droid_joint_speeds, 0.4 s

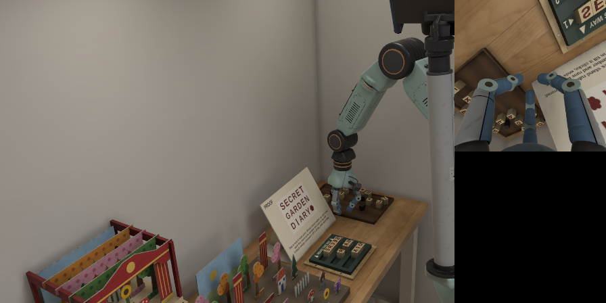R joints -16 33 111 2 30 -41, 421 141 64, -3 4 -100, 56 83 2, 28, tips 0 -22 147, 19 11 146, -19 11 146. Torso joints 287. Base. Camera -822 1017 943, 86 -33 -39, -40 -91 -10

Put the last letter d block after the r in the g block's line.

[0.27, 0.35, -0.84, 0.08, 0.51, -2.26, 0.80, 0.000, 0.000, 0.000, 0.000, 0.000, 0.000, 0.000, 0.000, 0.000, 0.000, 0.000, 0.000, 0.000]
